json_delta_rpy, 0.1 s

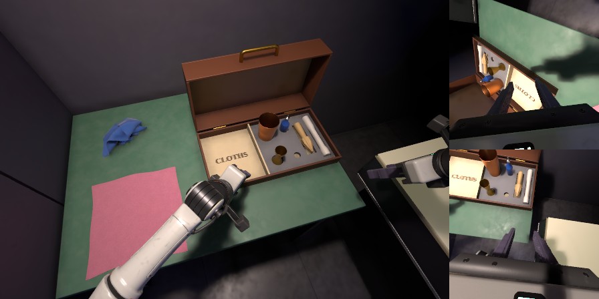R 518 -158 1021, 36 9 -93, 24 -97 0, 50. L 529 229 943, 48 -34 -81, -57 58 -58, 58. Base. Camera 253 280 1584, 53 -1 -85, -3 -100 -1

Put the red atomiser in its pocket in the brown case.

{"left": {"position": {"x": -16.8, "y": 22.9, "z": 0.0}, "rotation": {"roll": -4.6, "pitch": 5.5, "yaw": 7.2}, "grip": 0.48}}
